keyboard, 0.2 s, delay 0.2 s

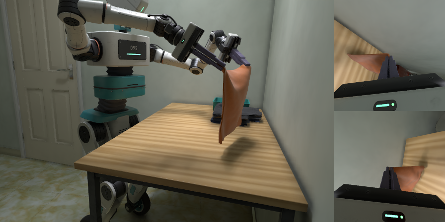R 182 12 763, 78 53 -33, -49 85 21, 3. L 340 12 973, 34 53 -78, 21 -85 -48, 3. Base. Camera 1120, 0 22 98, 100 -2 0

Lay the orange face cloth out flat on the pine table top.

R> d2 f15 s3 x3 L> d4 f16 s1 x3
